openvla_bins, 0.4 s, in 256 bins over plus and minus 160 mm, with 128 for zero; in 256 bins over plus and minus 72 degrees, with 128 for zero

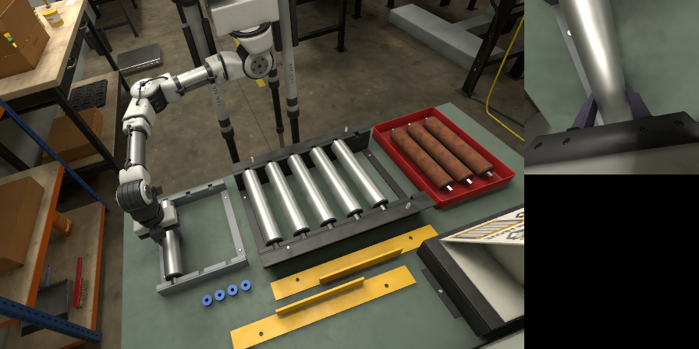R -274 193 859, 15 63 76, 94 -32 8, 47. Base. Camera 768, -15 -63 -76

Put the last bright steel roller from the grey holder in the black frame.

123 98 94 128 128 128 70 128 128 128
